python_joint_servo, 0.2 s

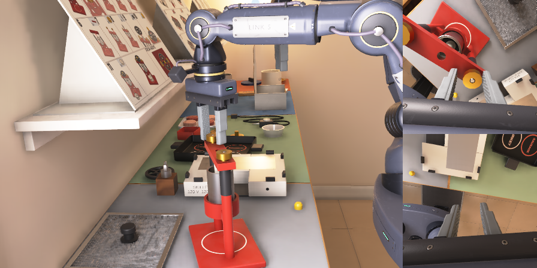R joints -5 7 11 77 -21 101 -2, 401 -248 319, 0 0 -100, 26 -97 0, 32. L joints -26 38 -17 56 -9 91 61, 553 137 234, 0 0 -100, 74 -67 1, 40. Torso joints 478. Base. Camera 430 1012 500, 16 -95 -28, -99 -15 -7
right.servo_j([-0.079, 0.118, 0.196, 1.348, -0.369, 1.763, -0.041])
right.gripper.move(0.032)
left.servo_j([-0.457, 0.658, -0.288, 0.983, -0.163, 1.593, 1.062])
left.gripper.move(0.040)
torso.move(0.478)
base.move(0.000, 0.000, 0.000)

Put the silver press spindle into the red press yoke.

left.servo_j([-0.458, 0.659, -0.289, 0.982, -0.163, 1.596, 1.064])
